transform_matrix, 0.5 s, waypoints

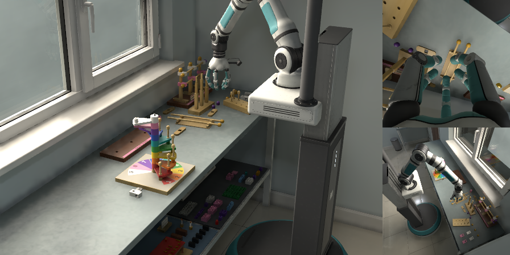R 496 -250 921, -1 1 -100, 48 88 0, 39, tips 0 -28 147, 26 -8 147, 16 22 147, -16 22 146, -26 -8 147. Base. Camera -553 2126 1865, 41 -81 -41, -89 -45 0
matrix: -0.879 0.477 -0.009 0.496 0.477 0.879 0.006 -0.250 0.010 0.001 -1.000 0.921; gripper: 0.039; thumb: 0.000 -0.028 0.147; index: 0.026 -0.008 0.147; middle: 0.016 0.022 0.147; ring: -0.016 0.022 0.146; little: -0.026 -0.008 0.147
base: 0.000 0.000 0.000

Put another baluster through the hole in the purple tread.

matrix: -0.783 0.622 0.000 0.489 0.622 0.783 -0.002 -0.443 -0.002 -0.002 -1.000 0.874; gripper: 0.040; thumb: 0.000 -0.028 0.146; middle: 0.016 0.022 0.146; ring: -0.016 0.023 0.147; little: -0.027 -0.009 0.146
